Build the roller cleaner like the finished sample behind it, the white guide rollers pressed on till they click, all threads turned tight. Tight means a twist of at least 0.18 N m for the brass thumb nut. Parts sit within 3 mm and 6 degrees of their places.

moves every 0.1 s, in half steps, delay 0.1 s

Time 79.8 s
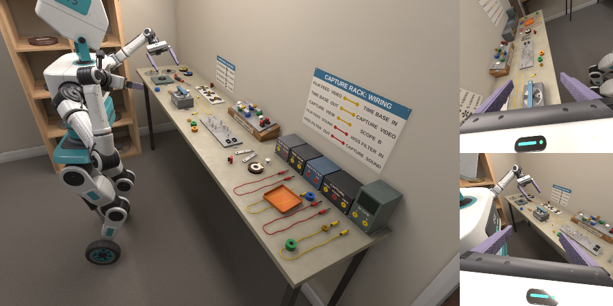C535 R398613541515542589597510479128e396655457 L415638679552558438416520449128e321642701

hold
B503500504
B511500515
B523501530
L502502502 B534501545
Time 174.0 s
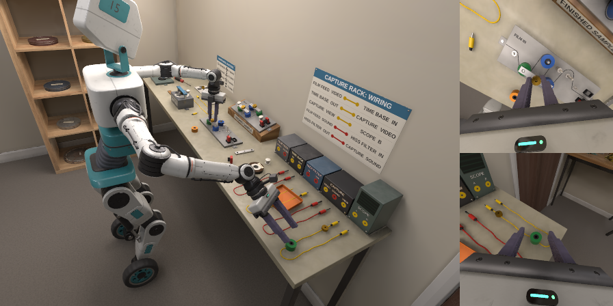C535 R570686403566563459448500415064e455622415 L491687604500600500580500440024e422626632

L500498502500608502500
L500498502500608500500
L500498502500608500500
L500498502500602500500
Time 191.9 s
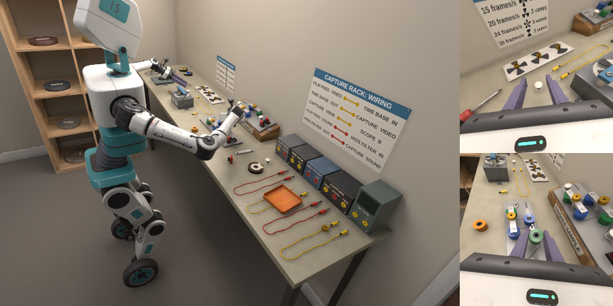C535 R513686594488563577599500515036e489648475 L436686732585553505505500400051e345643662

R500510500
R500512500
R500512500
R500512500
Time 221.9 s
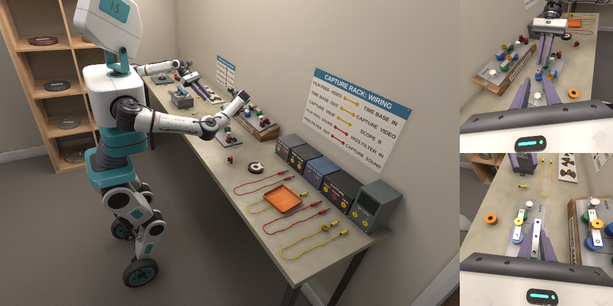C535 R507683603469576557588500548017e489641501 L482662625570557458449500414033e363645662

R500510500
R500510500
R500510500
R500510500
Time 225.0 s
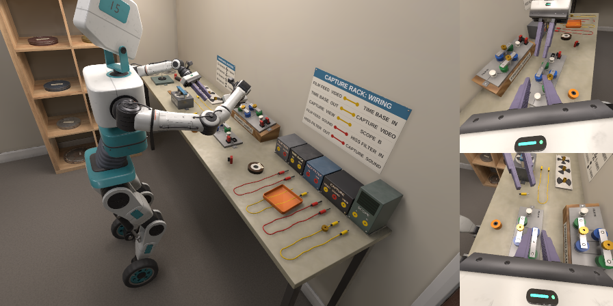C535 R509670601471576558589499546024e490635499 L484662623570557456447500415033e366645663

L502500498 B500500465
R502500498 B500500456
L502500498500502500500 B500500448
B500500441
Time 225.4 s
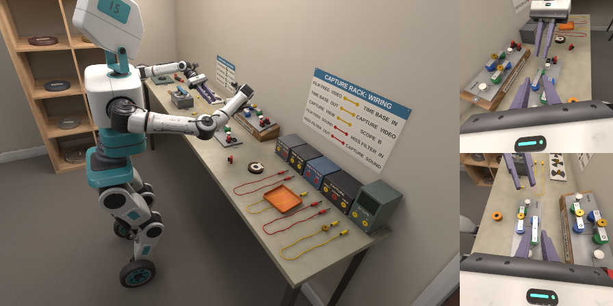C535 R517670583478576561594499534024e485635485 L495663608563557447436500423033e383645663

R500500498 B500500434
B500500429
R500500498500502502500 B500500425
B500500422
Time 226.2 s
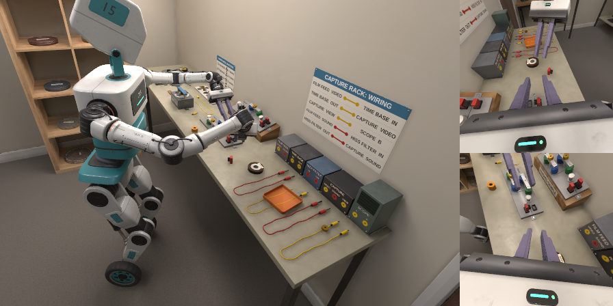C535 R526671519506576565600500492024e454635441 L517663551535557426410500457033e442645646

B500500427
B500500432
B500500437
R500500502 L500498502 B500500444
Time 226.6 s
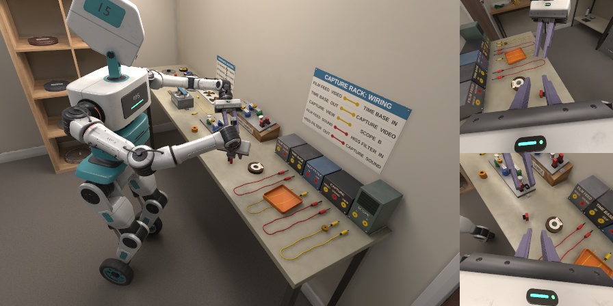C535 R521670487519576562596500470024e434635426 L519663520519557420403500477033e464645629

B500500452
L500500502 B500500461
R500500502 B500500470
L500500502 B500500480
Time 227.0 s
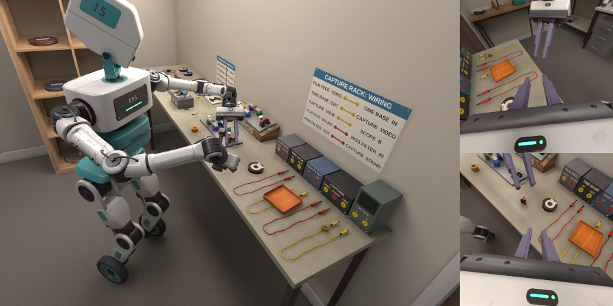C535 R514671468528576559591500458024e421635420 L516662501507557418400500491033e476645618

R500500502 L501500504 B500500490
R501500504 B503500494
B511500488
B523500477
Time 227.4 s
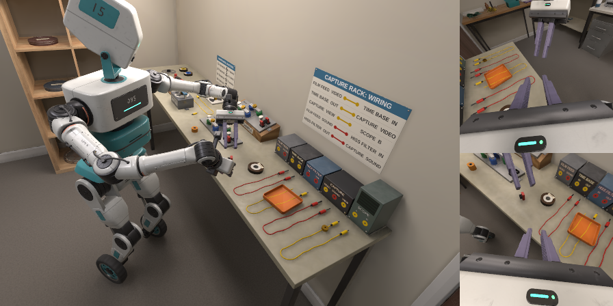C535 R512670462530576557589500454024e419635418 L516662495504557418400500495033e480645614

R503502493 B535499464
L503502495 B544498453
R499502496 L501502496502500500500 B552497445
B558497439
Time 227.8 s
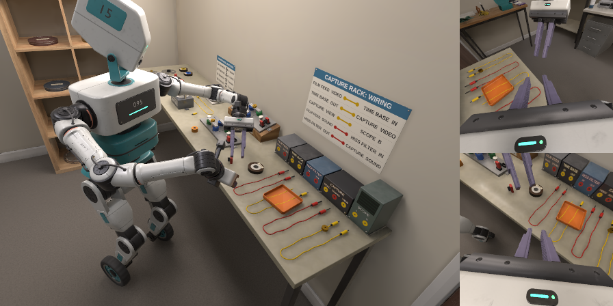C535 R518670440536576554583500444024e420635404 L525662472495557418400500506033e507645590

B563496434
L500500498 B565496431
R500500498 B566496430
B564496432
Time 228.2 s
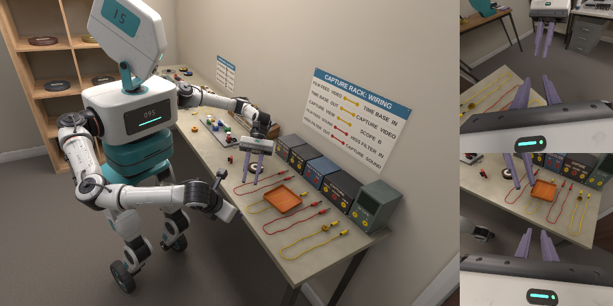C535 R520671393548576544568500427024e417635383 L534662422477558422404500529033e541645547

B560496436
B553496442
B546497451
B537499460
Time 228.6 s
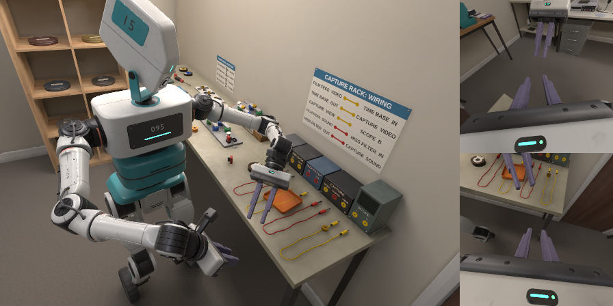C535 R514671357555576535554500416024e411635366 L533663383463558427411500545033e561645505

R501498504 B527500471
L501498504 B516500483
R503498504 L501498506
hold
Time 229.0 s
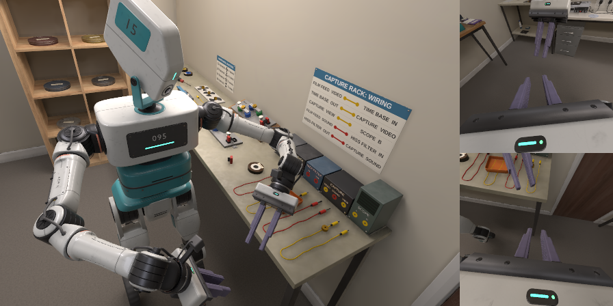C535 R511671345557576532549500413024e409635360 L532663371459558429414500550033e567645491

hold
hold
hold
hold
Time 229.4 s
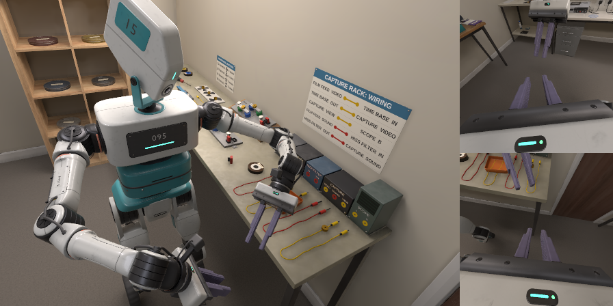C535 R511670346557576532549500413024e409635361 L532662372459558429413500550033e567645491

hold
L525508516507502495519
L550518535515504490500
L573526551522504486500
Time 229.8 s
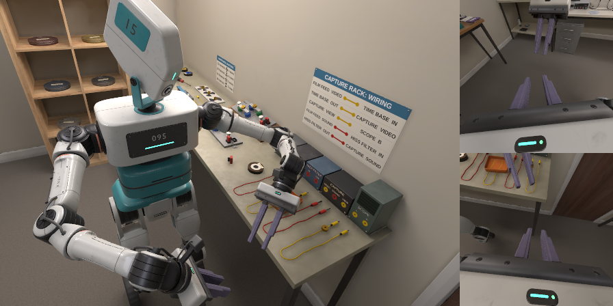C535 R511670346557576532549500413024e409635360 L537664375460563433414501551033e567643493

L584530559526504484500
L589532563528506483500
L591534564528506483500
L593534564527506481500
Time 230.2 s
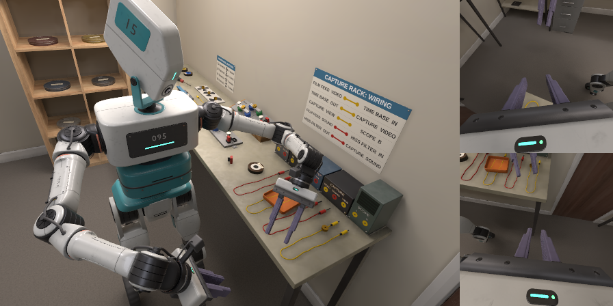C535 R511670346557576532549500413024e409635360 L559672391467580450417500555052e568639495

L591532564527506481500
L591530564527506481500
L593530564527504479500
L593530564527504479500
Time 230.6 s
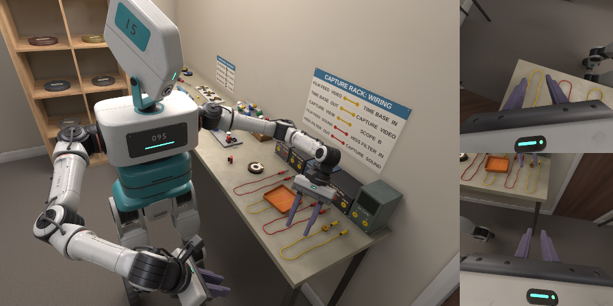C535 R511670346557576532549500413024e409635360 L579679405478592469419500559052e569636494

L591530564525506480500e503484491
L593530564525506480500e502484489
L593530564527504479500e500488488
L589528561525506480500
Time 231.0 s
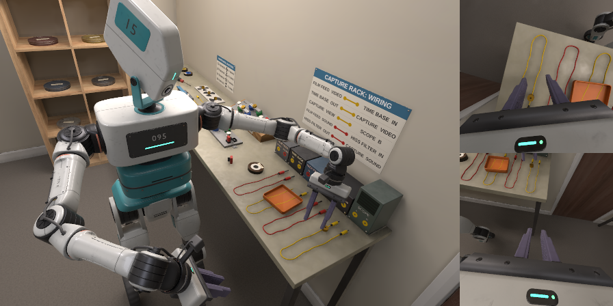C535 R511670346557576532549500413024e409635360 L596684417488598486421500562052e569633492

L582526556521506480500
L563520543518504485500
L545514529512502488500
L525506514507500493500
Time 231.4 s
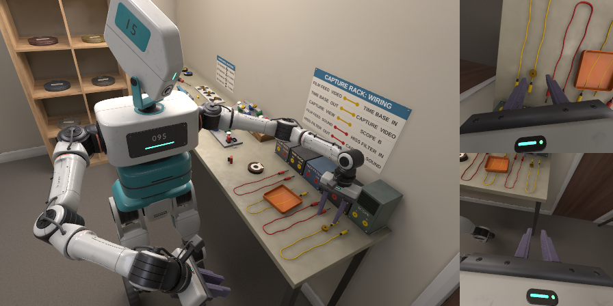C535 R511670346557576532549500413024e409635360 L610689427499600499424500564052e569632489

hold
hold
L500500500
hold
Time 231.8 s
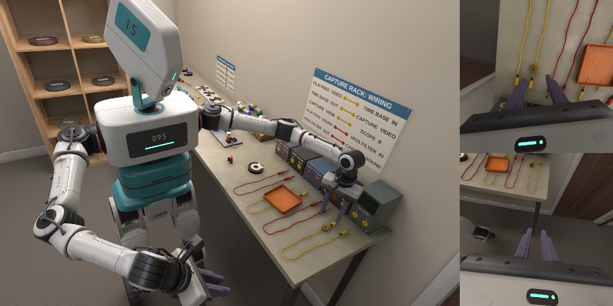C535 R511670346557576532549500413024e409635360 L611689428500600500423500564052e569632489

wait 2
L494514487
L488528478
L486540476
L489542482
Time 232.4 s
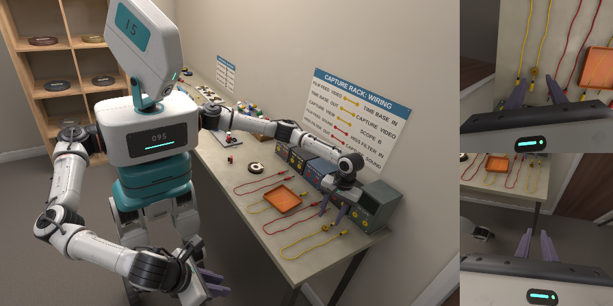C535 R511670346557576532549500413024e409635360 L610693425500600500423500564052e569634487

L494538489
L497528496
L500516498
L500504500
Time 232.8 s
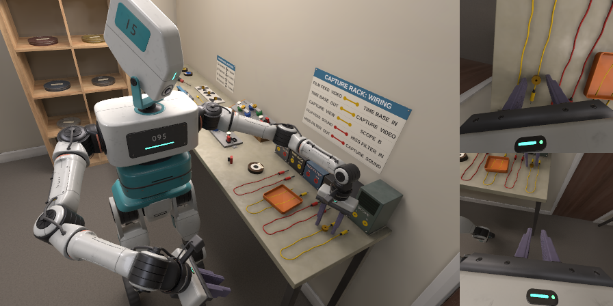C535 R511670346557576532549500413024e409635360 L609700423500600500423500564052e568637486

hold
L500500502500502500460
L500500500500502500460
L500500500500500500460
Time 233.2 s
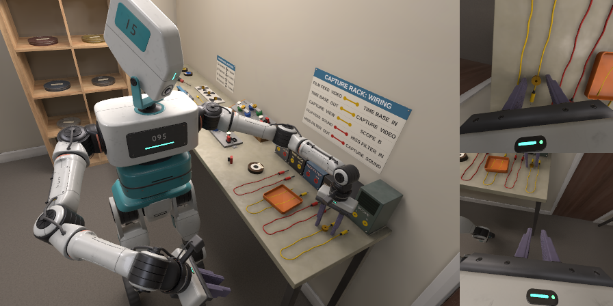C535 R511670346557576532549500413024e409635360 L609700423500600500424500565039e568637486

L500500500500500500460
L500500500500500500472
hold
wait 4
R479496495501510496500 L500472498
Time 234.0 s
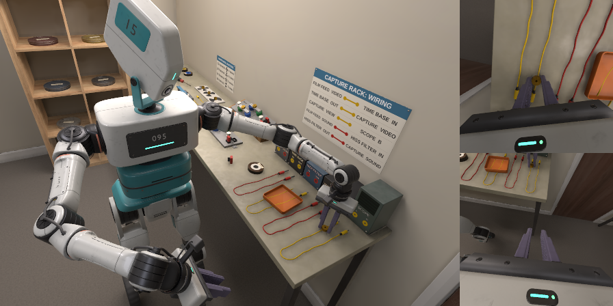C535 R511670346557576532549500413024e409635360 L609700423500600500424500565025e568637486

R454490491505520491500 L493446495
R431484487506526487500 L473432480e503472493
R423482486506530485500 L451436461
R419482487505534483500 L435454446
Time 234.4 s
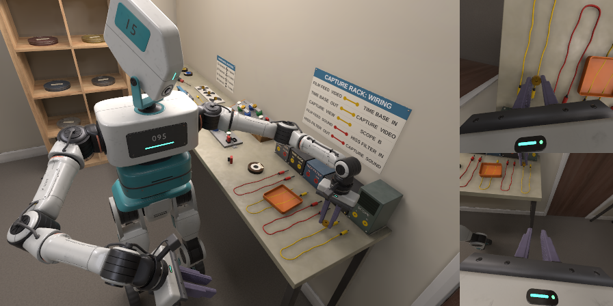C535 R498667343568570522532499405024e386641359 L603688418500600500424500565025e569632484

R419482485505534483500 L425474437500500500500
R421482484504532485500 L421484436
R427484485504528485500 L421486436
R444488489502522488500 L421486436
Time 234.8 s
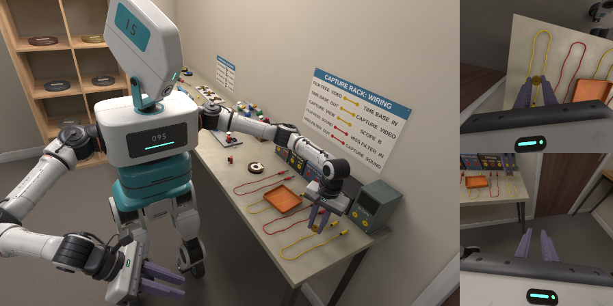C535 R479663340580559504505499400024e360643364 L584683403500600500424500565025e567633475

R460492492501514492500 L421486434
R481496497501506496500 L421486434e480490440
R494500499502502500500 L421484436
L421484436
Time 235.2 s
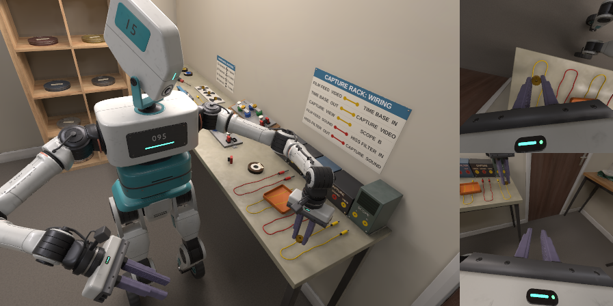C535 R475663339582557500500500400024e353642368 L567679389500600500424500565025e562631463

L421486434
L421484434
L421484436
L421484436498498500500
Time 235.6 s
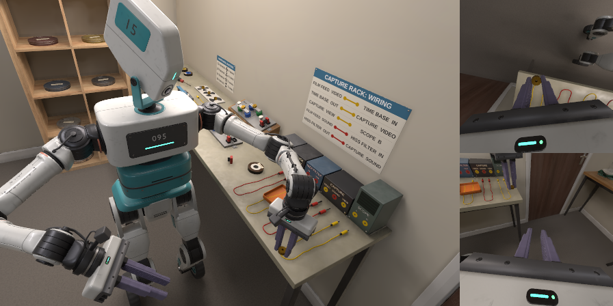C535 R475663339582557500500500400024e353642367 L552676376500600500424500565025e554630448

L421486436
L425486437e444476440
L432486444
L449488458
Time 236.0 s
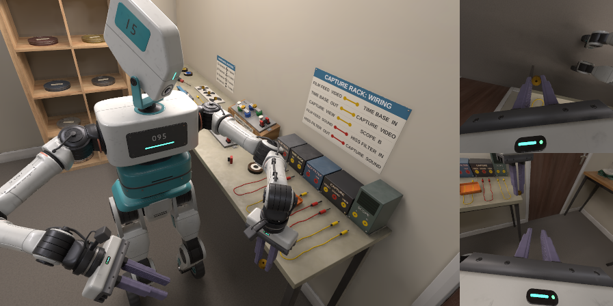C535 R475663339582557500500500400024e353642368 L534673361500600500423500564025e541625435

L465494469
L483498484
L495498495
hold
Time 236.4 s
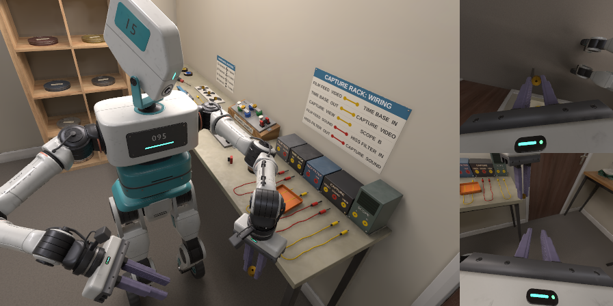C535 R476663339582557500500500400024e353642368 L531672358500600500423500564025e537624431

hold
hold
B497500506
B492500515
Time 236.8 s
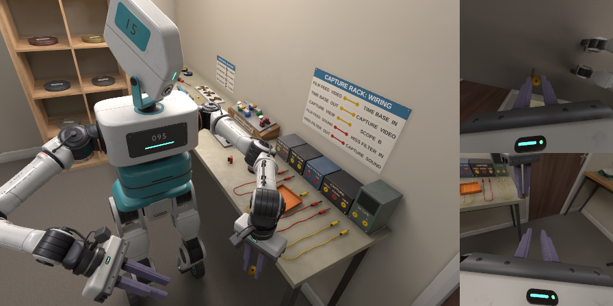C535 R476663339582557501501500400024e354642367 L531673359500600500423500564025e537624432

B487500526
R503498504 L501498504 B483499536
B479499546
B474499555
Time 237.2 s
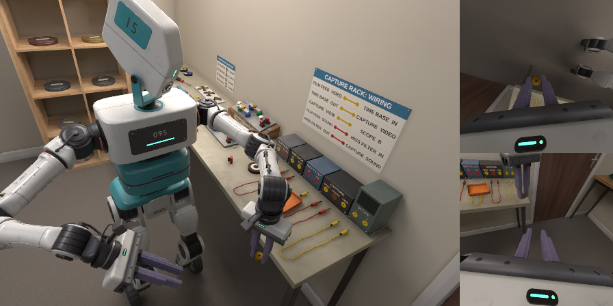C535 R486663350581557509511500401024e362642365 L539673376500600500417500555025e537624449

R500498502 L500500502 B471499562
B468498568
L500498502 B466497573
R500500500 B464497577
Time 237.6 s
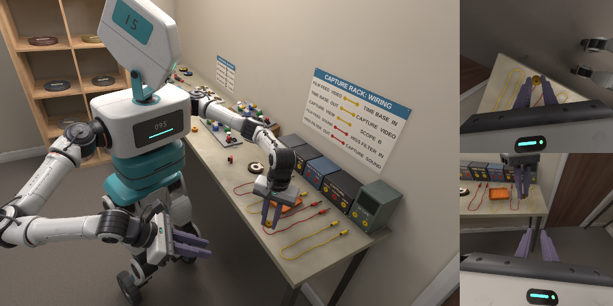C535 R505663379577557528534500406024e378642364 L550673416500600500406500534025e533624482

B463497579
L500500500 B463497579
R500500500 B463498578
B465498575
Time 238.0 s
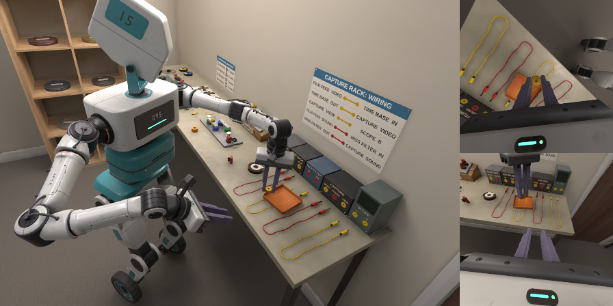C535 R516663412568557545555500417024e396642367 L551673458500600499401500511025e518624519

B467498571
B469498566
L500500498502500502500 B472498559
B476498551
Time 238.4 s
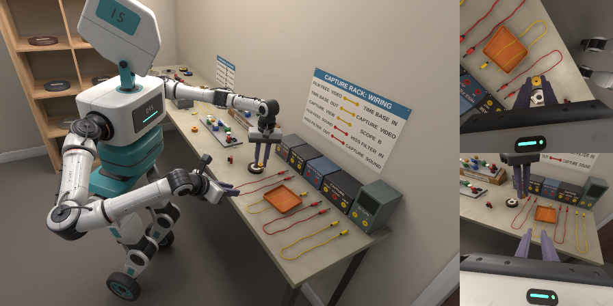C535 R519662439558558557570500429024e411642373 L544672492500600500400500492025e500624545

R499500496 B481499542
L502500498 B485500532
L502500498 B490500522
B495500511
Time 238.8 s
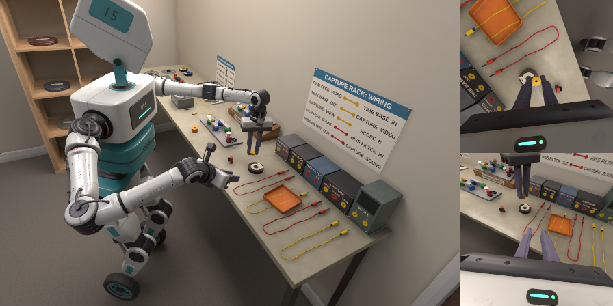C535 R519662451553558562576500435024e417642377 L540672506500600500401500483025e488624557

R499502496 L499500496 B499500506
B500500512
B500500525
R501498504 B500500538
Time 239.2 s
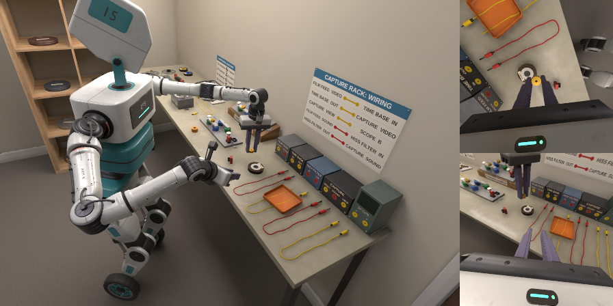C535 R521663456551557565579500438024e422642378 L539672511500600501402500479025e486624561

L501500504 B500500549
B500500558
R500500502 B500500566
B500500571
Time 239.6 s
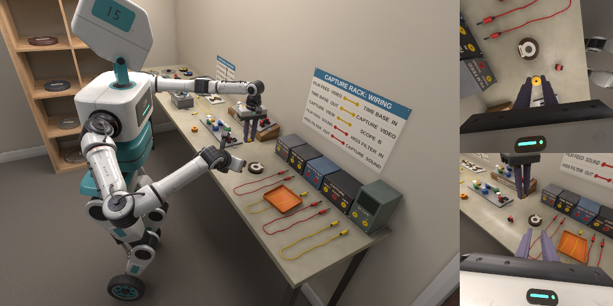C535 R528663480539557572588500453024e444642386 L537672538500600500407500463025e476624577

R500500502 L500500502 B500500575
B500500577
B500500576
B500500573
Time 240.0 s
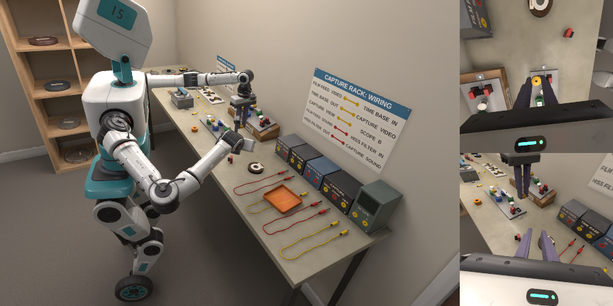C535 R530663517519558580597500477024e471642402 L524673575500600500420500440025e457624595

B500500568
B500500561
B500500552
R500500498 B500500542
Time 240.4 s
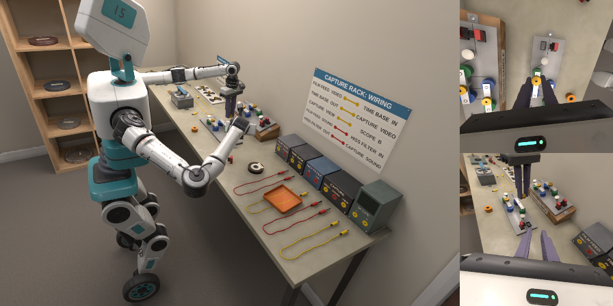C535 R527663539506558582600500492024e489642420 L512673596500600500430499428025e440624607

L500498498 B500500530
B500500518
R501500496 L502500498
L503500495
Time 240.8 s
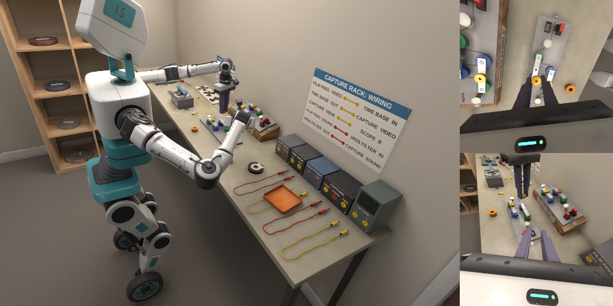C535 R525663548501558582600500499024e494642426 L506673603500600500435499424025e434624610

L502500498
hold
hold
hold
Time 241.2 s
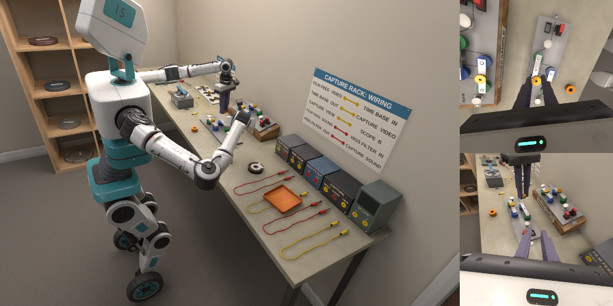C535 R525663547501557582600500499024e494642426 L506673603500600500435500424025e434624609

hold
R495514479494502501513 L505526495500494500500
R487532456488502500500 L509550491500488500500
R483546434482504501500 L507554491500490500500
R480554424480504501500 L505542495502494500500
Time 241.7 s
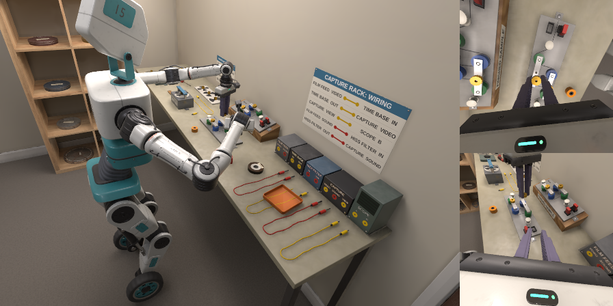C535 R523669539503564577600500497030e491640420 L508681602499600500439499421025e435628608

R478554423480504501500 L502524498
R480550428480504501500
R485538446484502501500
R490526463488500502500
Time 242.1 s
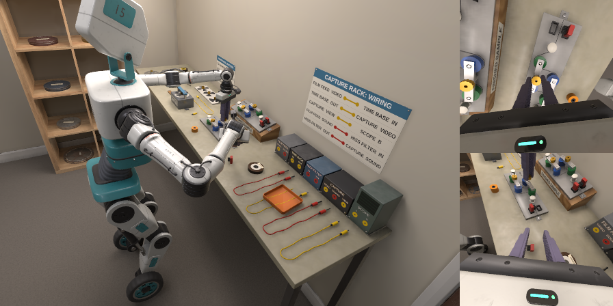C535 R519678525505573568600500494037e485637410 L508684601499600501440500420025e435630608

R495514481
R499504494498500500500
R500500500 L500500500
hold
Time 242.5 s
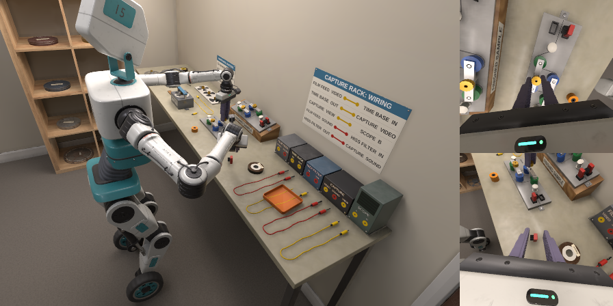C535 R518681521504576565600500494037e484636409 L508684601499600501440500420025e435630608

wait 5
L500502500
L502506500498500500500
L502510500
L502510500
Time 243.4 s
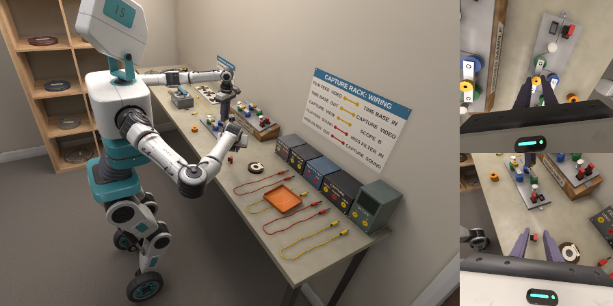C535 R518681521504575565600500494037e484636409 L508685601499600500440499420025e435630608

L500510500
L500510500
L500508500
hold
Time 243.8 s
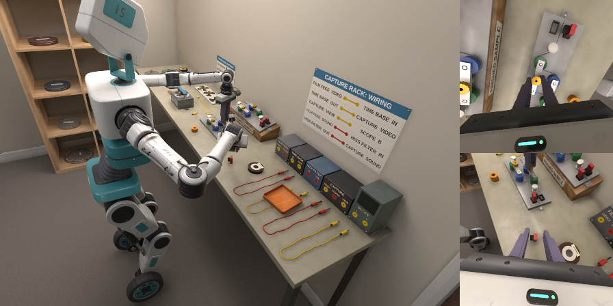C535 R518681521504575565600500494037e484636409 L508687601499600500440499420025e435631608

hold
L500502500498544500500
L500502500498588498500
L500502500498604498500
